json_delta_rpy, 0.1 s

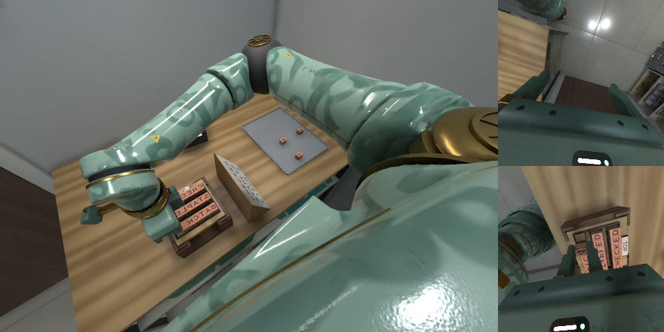R 341 -3 131, 0 0 -100, 99 -12 0, 21. L 334 462 347, 0 0 -100, 0 100 0, 110. Base. Head -40 56. Camera 129 -45 559, 43 -36 -83, -65 -76 0

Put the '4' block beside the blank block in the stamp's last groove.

{"right": {"position": {"x": -0.3, "y": 1.8, "z": -2.8}, "rotation": {"roll": -0.1, "pitch": -0.1, "yaw": 0.4}, "grip": 0.00}}
